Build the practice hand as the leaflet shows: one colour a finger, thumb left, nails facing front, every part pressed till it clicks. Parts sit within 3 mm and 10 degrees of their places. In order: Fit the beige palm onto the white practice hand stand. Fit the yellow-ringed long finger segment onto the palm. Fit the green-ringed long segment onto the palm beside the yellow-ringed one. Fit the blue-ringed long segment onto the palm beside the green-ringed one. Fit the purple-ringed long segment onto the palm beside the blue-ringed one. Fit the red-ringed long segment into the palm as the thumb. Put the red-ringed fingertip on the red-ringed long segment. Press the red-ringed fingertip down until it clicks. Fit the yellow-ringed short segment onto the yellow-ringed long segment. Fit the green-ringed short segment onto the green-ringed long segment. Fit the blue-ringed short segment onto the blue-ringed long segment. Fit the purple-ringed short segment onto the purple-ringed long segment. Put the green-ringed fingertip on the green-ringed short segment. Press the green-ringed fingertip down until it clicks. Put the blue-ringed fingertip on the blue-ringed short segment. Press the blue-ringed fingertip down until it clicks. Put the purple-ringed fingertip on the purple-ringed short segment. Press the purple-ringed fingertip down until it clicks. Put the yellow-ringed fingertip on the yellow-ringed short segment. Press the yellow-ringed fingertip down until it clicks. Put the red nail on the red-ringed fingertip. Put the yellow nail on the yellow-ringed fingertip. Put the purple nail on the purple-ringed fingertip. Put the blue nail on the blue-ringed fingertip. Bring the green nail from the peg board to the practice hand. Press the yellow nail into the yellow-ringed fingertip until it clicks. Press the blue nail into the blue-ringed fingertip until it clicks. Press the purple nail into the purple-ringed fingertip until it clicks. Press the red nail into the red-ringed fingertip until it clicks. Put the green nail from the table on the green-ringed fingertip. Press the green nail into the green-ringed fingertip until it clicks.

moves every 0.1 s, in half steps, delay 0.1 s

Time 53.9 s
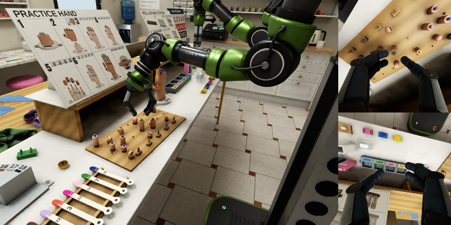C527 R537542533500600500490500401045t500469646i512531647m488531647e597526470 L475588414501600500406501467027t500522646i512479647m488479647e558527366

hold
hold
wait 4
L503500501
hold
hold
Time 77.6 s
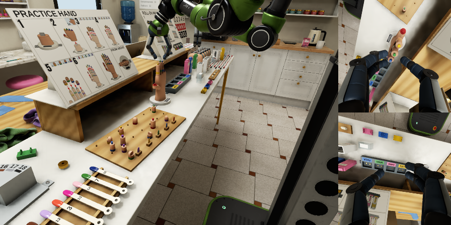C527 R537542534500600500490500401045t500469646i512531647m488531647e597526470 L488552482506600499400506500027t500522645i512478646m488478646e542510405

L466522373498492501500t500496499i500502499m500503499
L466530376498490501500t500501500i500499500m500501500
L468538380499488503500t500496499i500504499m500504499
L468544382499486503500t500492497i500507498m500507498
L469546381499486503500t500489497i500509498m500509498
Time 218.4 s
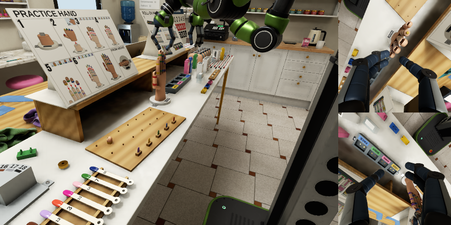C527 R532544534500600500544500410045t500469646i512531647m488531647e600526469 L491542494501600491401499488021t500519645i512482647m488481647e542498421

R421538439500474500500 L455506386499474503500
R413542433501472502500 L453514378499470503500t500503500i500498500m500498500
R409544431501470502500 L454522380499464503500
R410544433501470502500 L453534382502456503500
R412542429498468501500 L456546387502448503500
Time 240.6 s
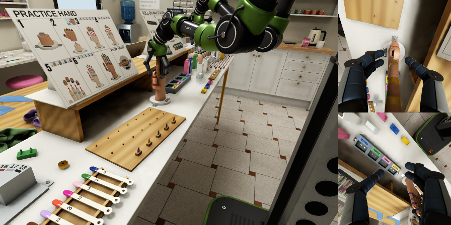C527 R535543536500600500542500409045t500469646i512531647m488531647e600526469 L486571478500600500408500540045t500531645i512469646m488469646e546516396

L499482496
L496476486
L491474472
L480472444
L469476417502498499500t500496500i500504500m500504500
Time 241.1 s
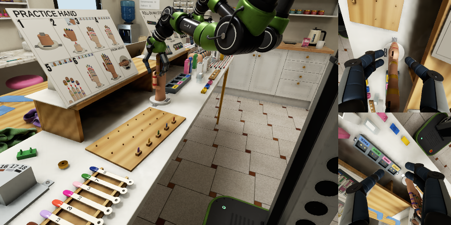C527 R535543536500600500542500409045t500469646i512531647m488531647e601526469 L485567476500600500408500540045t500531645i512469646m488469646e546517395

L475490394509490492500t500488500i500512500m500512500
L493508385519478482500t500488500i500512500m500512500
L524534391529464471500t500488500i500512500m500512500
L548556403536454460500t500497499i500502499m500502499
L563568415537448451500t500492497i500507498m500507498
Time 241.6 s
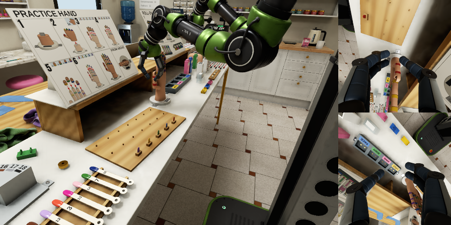C527 R535542535500600500542500409045t500469646i512531647m488531647e601526469 L485570452513598517403509523018t500517645i512483646m488483646e552525375

L568572419537448444500t500498500i500501500m500501500
L570574420535448441500t500493498i500506499m500506499
L569576420531452438500t500489496i500509497m500509497
L566574425525458440500t500501501i500499501m500499501
L556568436521466445500t500498500i500502500m500502500
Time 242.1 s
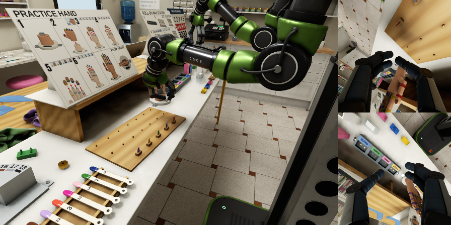C527 R535542535500600500542500409045t500469646i512531647m488531647e600526469 L500586436540577550413549494001t500508642i512490644m488490644e564528360

L539556457513478462500t500507503i500496502m500496502
L521544477507488478500t500505502m500498501
L509526492
hold
L502502499
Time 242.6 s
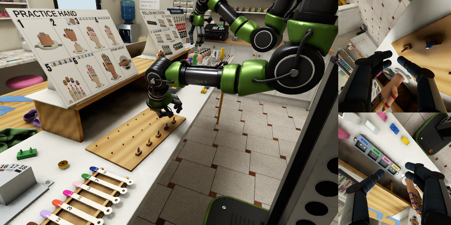C527 R535543535500600500542500409045t500469646i512531647m488531647e600526469 L505595430547565559425565489011t500515645i512486646m488486646e566528358

hold
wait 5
L501500502
hold
hold
hold
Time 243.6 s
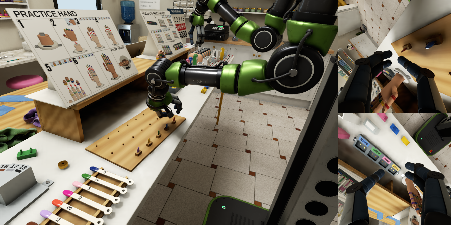C527 R535542535500600500542500409045t500469646i512531647m488531647e600526469 L505595431547565559424565489012t500515645i512486646m488486646e566528358

L500510500
L497522502
L498530504
L500528500
L502518499
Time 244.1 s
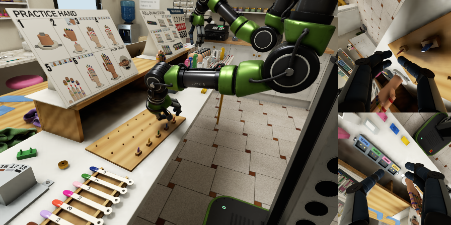C527 R535542535500600500542500409045t500469646i512531647m488531647e600526469 L505599431547565559424565489012t500515645i512486646m488486646e564528359

hold
hold
Lt500496500i500503500m500503500
Lt500495500i500504500m500504500
Lt500495500i500504500m500504500
Lt500495500i500504500m500504500
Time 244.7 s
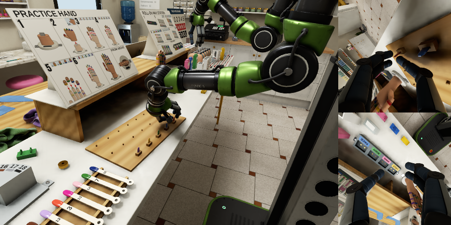C527 R535542535500600500542500409045t500469646i512531647m488531647e600526469 L505600431547565559424564489004t500511645i512489646m488489646e564528359

Lt500495500i500504500m500504500
Lt500496500i500504500m500504500
Li500504500m500504500
Lt500497498i500502499m500502499
Lt500494497i500504498m500503498
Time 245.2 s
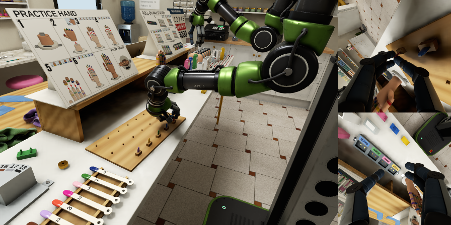C527 R535542535500600500542500409045t500469646i512531647m488531647e600526469 L505600431547565559424564489000t500506646i512493647m488494646e564528359

L502496499t500492496i500506497m500505497
L502492499
L502484499
L502480499t500495498
L502480499
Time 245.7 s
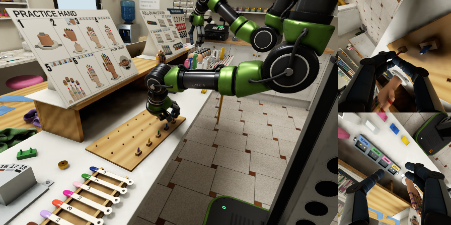C527 R535542535500600500542500409045t500469646i512531647m488531647e600526469 L505599431547565559424564489000t500503644i512494646m488495645e565528359

L502486499m500504499
hold
L502496499
hold
Li500506498
hold
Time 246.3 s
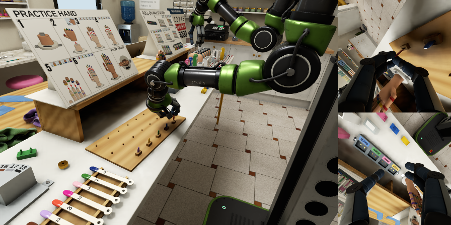C527 R535543535500600500542500409045t500469646i512531647m488531647e600526469 L505596431547565559424564489000t500503644i512494646m488495646e565528359

hold
L502482499
L498462501t500494497
L491438516503500501500
L483422533504500499500
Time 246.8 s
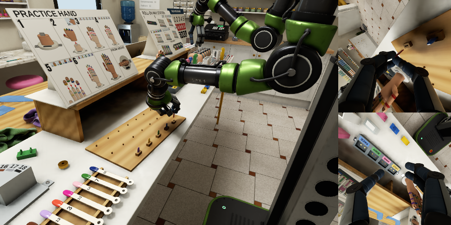C527 R535542535500600500542500409045t500469646i512531647m488531647e600526469 L505593432547565559424564489000t500503644i512495646m488495646e566528359

L473414557509500499500
L465412571511502498500
L460414581512502499500
L459416583512502499500
L458416585513502498500
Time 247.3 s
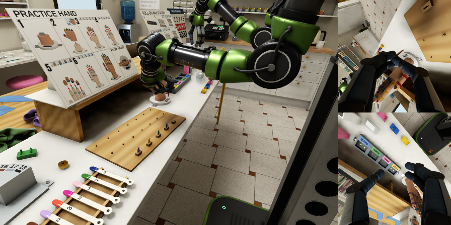C527 R535543535500600500542500409045t500469646i512531647m488531647e600526469 L497572447548561563425565494000t500503644i512495646m488495646e556527365

L458418585513502498500
L457424586512502499500
L458436588511502498500
L459460583509500499500
L465486571
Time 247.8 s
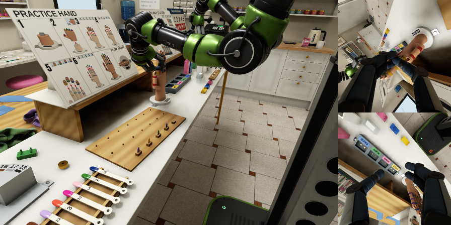C527 R535542535500600500542500409045t500469646i512531647m488531647e601526469 L488558465550555567425567501000t500503644i512495646m488495646e544523375

L478506543
L491514518503500501500
L499514503
hold
L502506496
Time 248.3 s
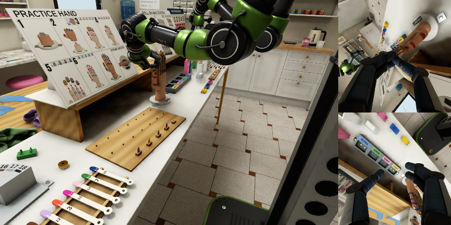C527 R535542535500600500542500409045t500469646i512531647m488531647e601526469 L484559473550553568426567502000t500503644i512495646m488495646e538519381

hold
L502504499
hold
L502500499
hold
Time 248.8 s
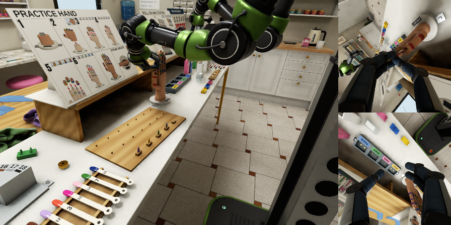C527 R535543536500600500542500409045t500469646i512531647m488531647e601526469 L484560473550553568425567502000t500503644i512495646m488495646e538520381

hold
hold
hold
L502498496
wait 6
L499502498501500497500
L496504498499500496500
L494506499
L494504499
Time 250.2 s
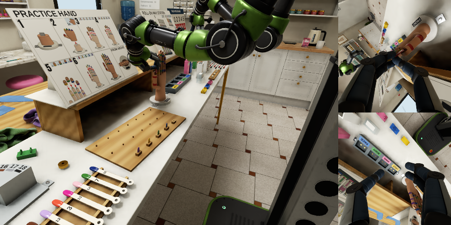C527 R535543535500600500542500409045t500469646i512531647m488531647e601526469 L484561473551553568427568502000t500503644i512495646m488495646e537519381

L496504498
L499502496
L499502496
hold
L501500497498500501500
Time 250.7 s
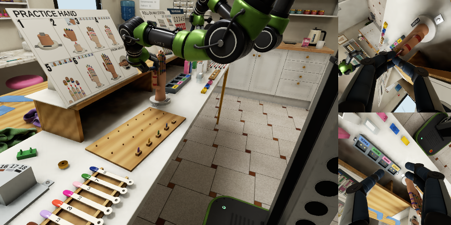C527 R535542535500600500542500409045t500469646i512531647m488531647e601526469 L483562473551553568427568502000t500503644i512495646m488495646e536519381

L503500501495500503500
L506500501490500507500
L507500503488500508500
hold
hold
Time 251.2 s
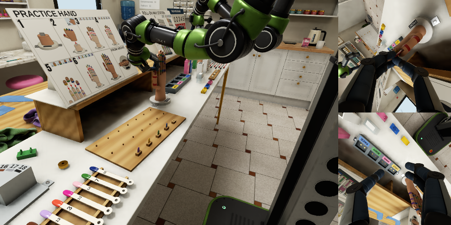C527 R535543536500600500542500409045t500469646i512531647m488531647e601526469 L484562473549558565424565498000t500503644i512495646m488495646e537519383

L501498497498500501500
hold
hold
hold
hold
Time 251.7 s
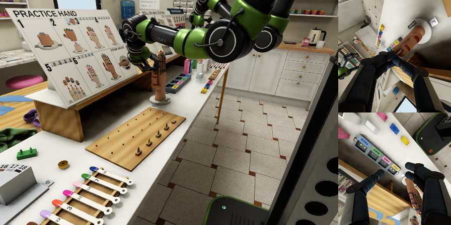C527 R535543535500600500542500409045t500469646i512531647m488531647e601526469 L483562473548559565424565498000t500503644i512495646m488495646e537519383

L503498498t500495498i500504498m500503499
Lt500498499i500501499m500501499
L503498498t500501500i500499500m500499500
L503498498t500502500i500498500m500498500
Lt500503500i500497500m500497500
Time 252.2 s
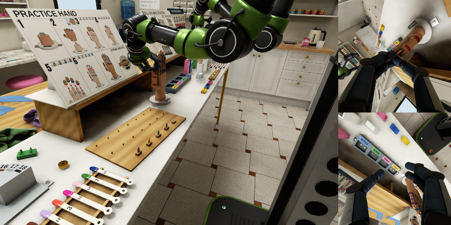C527 R535543536500600500542500409045t500469646i512531647m488531647e601526469 L484562473548559565424565498000t500505644i512493646m488494646e537519383

Lt500504500i500496500m500496500
Lt500504500m500497500
Lt500502500
Lt500503500m500499500
Lt500503501
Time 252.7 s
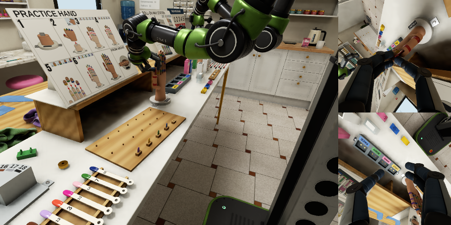C527 R535543536500600500542500409045t500469646i512531647m488531647e601526469 L484562473548559565424565498002t500509644i512489646m488491646e537519383

L501498497
L501490490t500503501
L501486476t500506501i500497500m500497500
L501498447498500501500m500496501
L501518418496500501500
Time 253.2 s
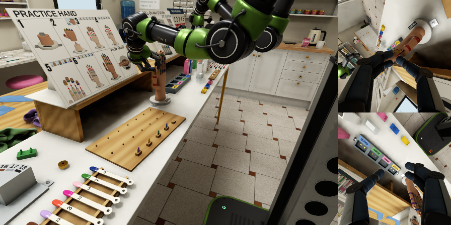C527 R535543536500600500542500409045t500469646i512531647m488531647e601526469 L484561471548559565424565497008t500513645i512488646m488489646e538519382

L502534395496498501500
L501540386494498502500
L501542382494500502500
L501542382493500500500
L501544382493500500500
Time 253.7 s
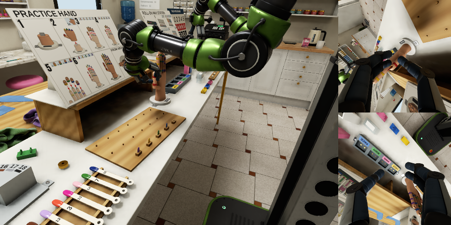C527 R535542535500600500542500409045t500469646i512531647m488531647e601526469 L484570445547563562423564494012t500515645i512486646m488487647e546524369

L501544382491500501500
L501544382492500503500
L501542382492498503500
L502542381494498502500
L502542381493500500500
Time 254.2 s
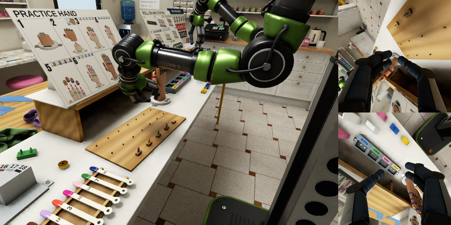C527 R535542535500600500542500409045t500469646i512531647m488531647e601526469 L483579419546566559423563490012t500515645i512486646m488487647e554527362

L501544382491500501500
L500544385491500501500
L501544396
L501544415494500502500
L502542446
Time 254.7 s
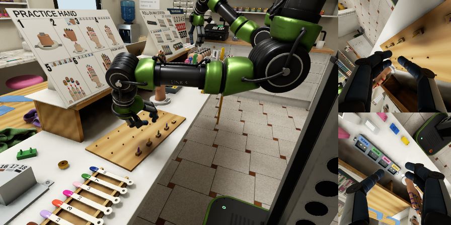C527 R535542535500600500542500409045t500469646i512531647m488531647e600526469 L483588397546569557423562487012t500515645i512486646m488487647e556527359

L502538474
L502524492
L502512499
hold
hold
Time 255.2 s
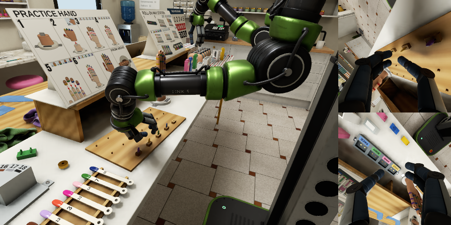C527 R535542535500600500542500409045t500469646i512531647m488531647e600526469 L483595392545570555422561486012t500515645i512486646m488487647e556527358

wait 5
L501498502
hold
hold
hold
L500512500
L499524498500498500500
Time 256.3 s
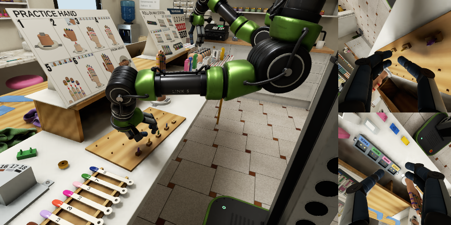C527 R535542535500600500542500409045t500469646i512531647m488531647e601526469 L483595392545570555422561486012t500515645i512486646m488487647e556527358

L500530500
L499528498
L502518499
hold
hold
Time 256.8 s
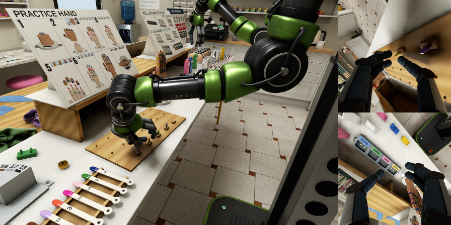C527 R535542535500600500542500409045t500469646i512531647m488531647e600526469 L483600392545570556423561485012t500515645i512486646m488487647e554527358

Lt500497500i500504500m500504500
Lt500496500i500505500m500505500
Lt500496500m500505500
Lt500496500i500505500m500505500
Lt500496500i500505500m500505500
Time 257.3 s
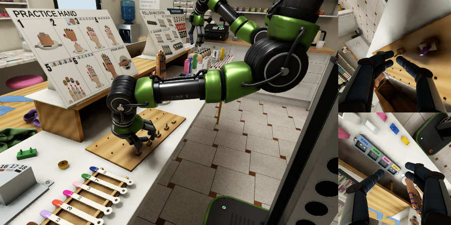C527 R535542535500600500542500409045t500469646i512531647m488531647e601526469 L483600392545570556422561485003t500511645i512491647m488491647e555527358

Lt500496500i500505500
Lt500496500
Lt500498499i500502499m500503499
Lt500496498i500504498m500505498
L500496500t500495497i500505497m500505497
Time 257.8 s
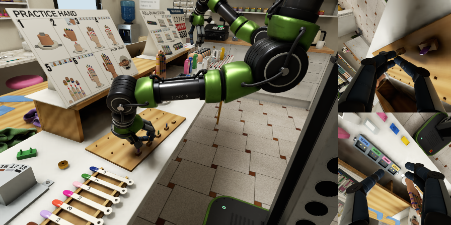C527 R535542535500600500542500409045t500469646i512531647m488531647e601526469 L483600392545570556422561485000t500507645i512495647m488497646e555527358

L500490500t500494497i500506497m500505497
L500484500m500505498
L502480499
L502482499
L502484499
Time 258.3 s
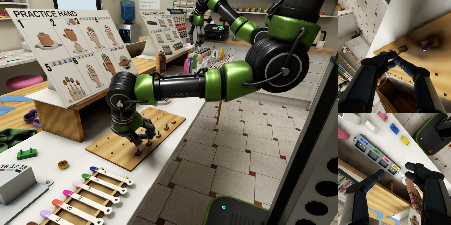C527 R535542535500600500542500409045t500469646i512531647m488531647e600526469 L483598392545570555422561485000t500506644i512496646m488498646e555527358

Lt500494498
Li500506498
hold
hold
Lm500505498
hold
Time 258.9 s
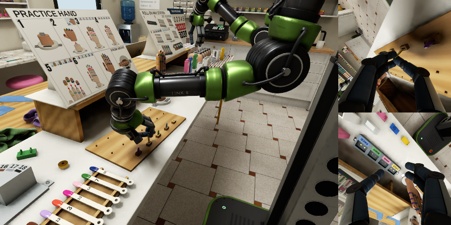C527 R535542535500600500542500409045t500469646i512531647m488531647e600526469 L483596392545570556422561485000t500506644i512496646m488498646e556527358

hold
L503480501t500494497
L503458505
L503434527501498502500
L505420552503498501500
L507414579506496501500
L509416597506496501500
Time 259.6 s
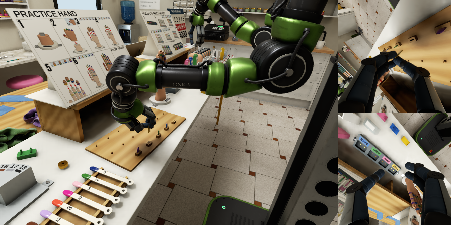C527 R535542535500600500542500409045t500469646i512531647m488531647e601526469 L483585398543570556422561484000t500505644i512496646m488498646e558527358

L509420607506494501500
L508422610507494500500
L508422610507494500500
L508422610507494500500
L510422609507494500500
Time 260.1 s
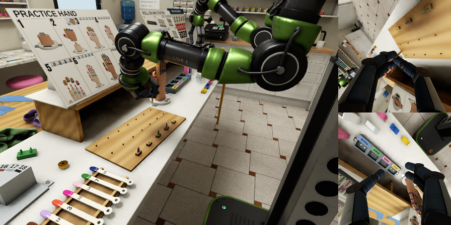C527 R535543535500600500542500409045t500469646i512531647m488531647e600526469 L484568422540568561422561484000t500505644i512496646m488498646e556527362

L509422607507494500500
L509422607508494502500
L510422609508494502500
L508422610508494502500
L508424610507494500500
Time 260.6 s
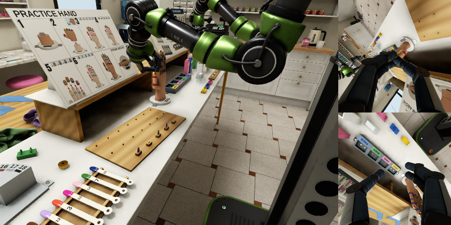C527 R535542535500600500542500409045t500469646i512531647m488531647e601526469 L486551447537566566422561483000t500505644i512496646m488498646e549525369

L510432613507494500500
L510444616507494500500
L509464614
L509484604504496499500
L508500577
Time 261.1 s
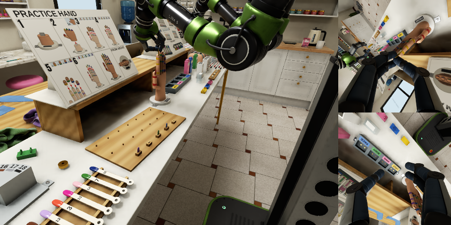C527 R535543536500600500542500409045t500469646i512531647m488531647e601526469 L487539472534563570423561482000t500505644i512496646m488498646e542521382

L505510544
L501510516
L502508503
L501506497
L502506496
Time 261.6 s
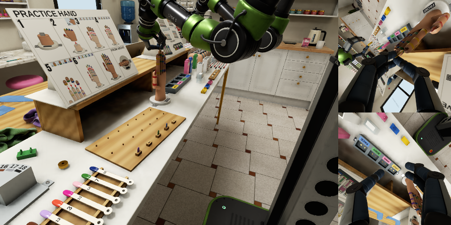C527 R535543536500600500542500409045t500469646i512531647m488531647e601526469 L488540481534562571423562482000t500505644i512496646m488498646e541519385

hold
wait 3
L501498497
hold
L499498496
hold
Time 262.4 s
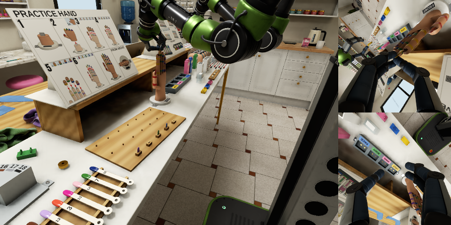C527 R535543536500600500542500409045t500469646i512531647m488531647e601526469 L488541481533562571423562482000t500505644i512496646m488498646e541520385

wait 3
Li500507497
hold
hold
L499502498504500499500
L499504498506500498500
L496508498
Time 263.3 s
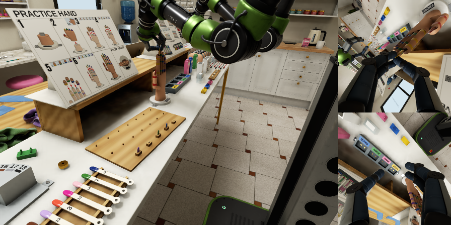C527 R535543536500600500542500409045t500469646i512531647m488531647e601526469 L488541480533561571423562483000t500505644i512496646m488498646e541520384

L496506498
L498504497
L499502496
L501502494
L501502494
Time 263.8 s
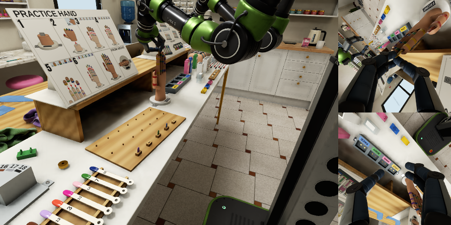C527 R535543536500600500542500409045t500469646i512531647m488531647e601526469 L487542480534560573424563484000t500506644i512496646m488498646e541520384

L501502497498500501500
L502502499495500503500
L504502502489500505500
L505500504487498506500
hold
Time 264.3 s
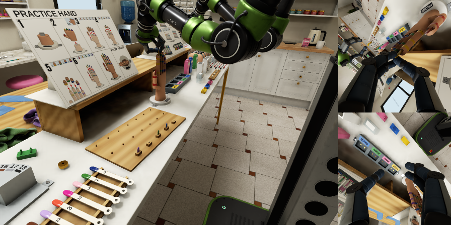C527 R535543535500600500542500409045t500469646i512531647m488531647e601526469 L487543480533563570423561481000t500505644i512496646m488498646e541519385

L503498501495500503500
hold
hold
hold
hold
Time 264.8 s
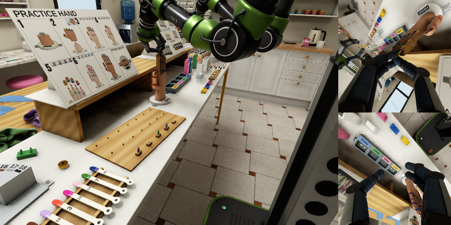C527 R535543536500600500542500409045t500469646i512531647m488531647e601526469 L487544481531566568422559479000t500506644i512496646m488498646e541519386

Lt500496498i500505497m500504498
L503498498t500499499i500502499m500501499
Lt500501500i500499500m500499500
Lt500502500i500498500m500498500
Lt500503500i500496500m500497500
